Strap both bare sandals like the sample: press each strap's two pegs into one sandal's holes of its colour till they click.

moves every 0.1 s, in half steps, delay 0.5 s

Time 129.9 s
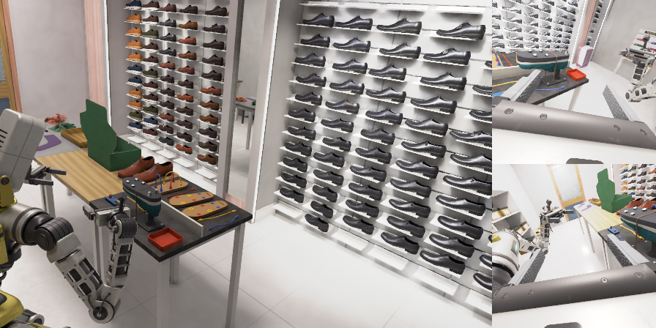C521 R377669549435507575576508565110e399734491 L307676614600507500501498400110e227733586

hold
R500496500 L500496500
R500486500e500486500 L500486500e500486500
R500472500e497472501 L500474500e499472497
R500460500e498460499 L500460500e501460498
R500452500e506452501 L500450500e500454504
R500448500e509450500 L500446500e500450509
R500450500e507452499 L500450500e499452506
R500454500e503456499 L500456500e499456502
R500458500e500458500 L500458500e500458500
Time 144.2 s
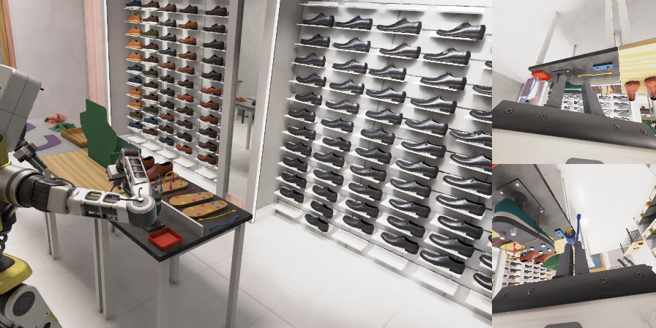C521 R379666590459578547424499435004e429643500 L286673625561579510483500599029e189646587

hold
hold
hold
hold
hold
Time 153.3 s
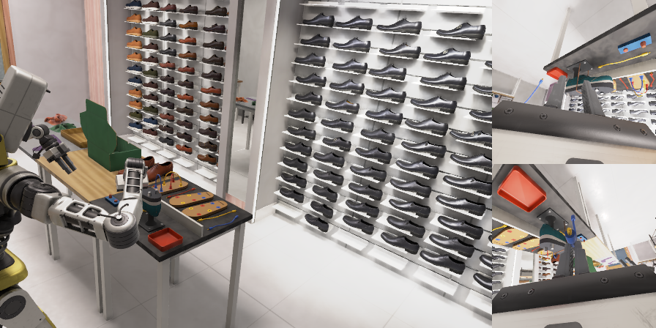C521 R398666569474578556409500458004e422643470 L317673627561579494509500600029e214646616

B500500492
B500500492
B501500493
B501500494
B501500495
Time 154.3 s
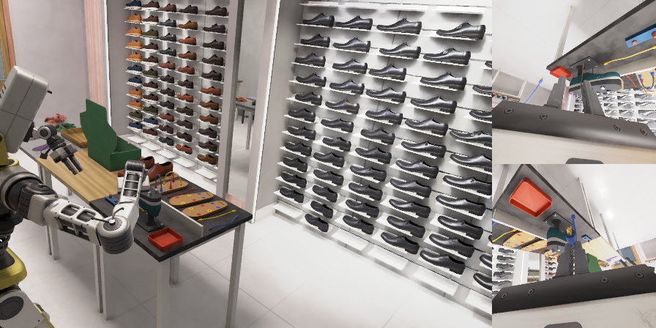C521 R401666564477578558407500463004e420643463 L324673627561579491515500599029e221646622

B500500498
hold
hold
hold
B500500499
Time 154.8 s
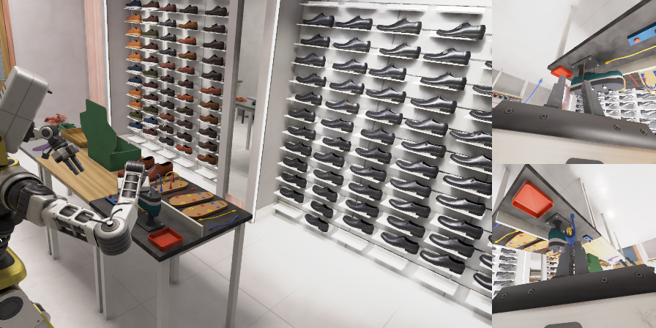C521 R402666563478578558406500465004e419643462 L325673626561579490516500599029e222646623

B500500498
B500500497
B501500497
B501500496
B500500495
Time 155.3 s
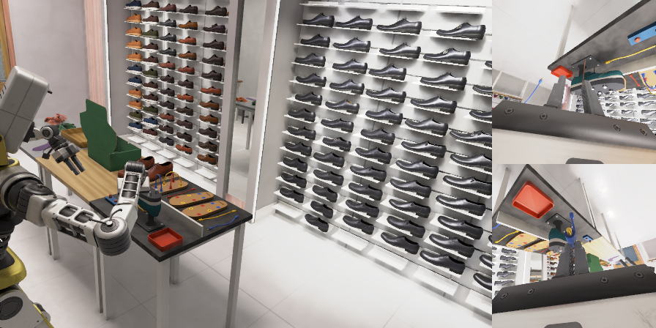C521 R402666563478578558406500465004e419643462 L325673626561579490517500599029e222646623

B500500495
B500500495
B501500494
B501500493
B501500493
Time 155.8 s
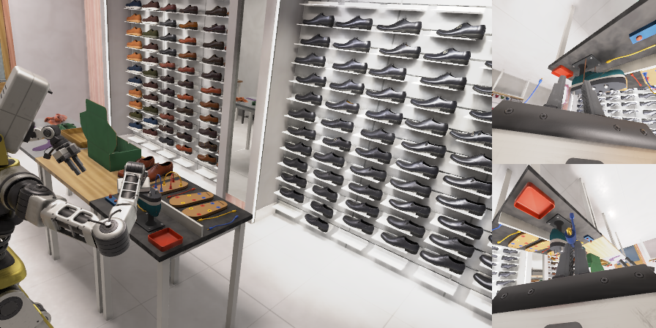C521 R403666562479579558406500466004e418643460 L327673626561579489518500598029e224646624

B501500492
B501500492
B500500492
B500500492
B501500491
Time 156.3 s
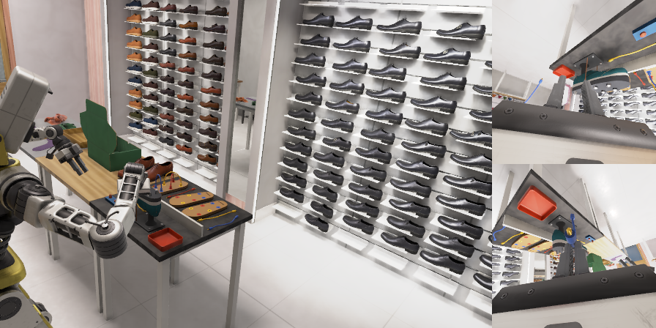C521 R404666559481578559405500468004e417643458 L330673626560579487520500598029e227646626

B501500491
B501500491
B501500491
B501500490
B501500491
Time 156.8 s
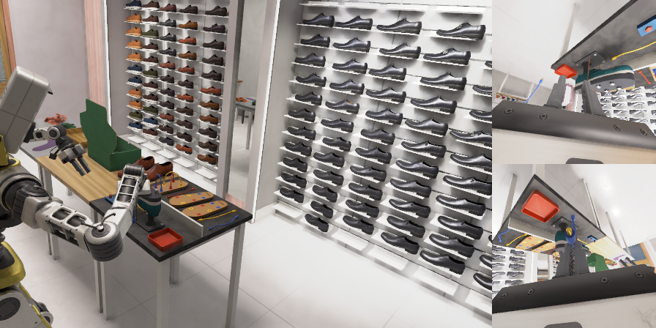C521 R405666556482578559404500471004e416643454 L333673625560579486523500597029e230646629

B501500491
B501500491
B500500491
B500500492
B501500493
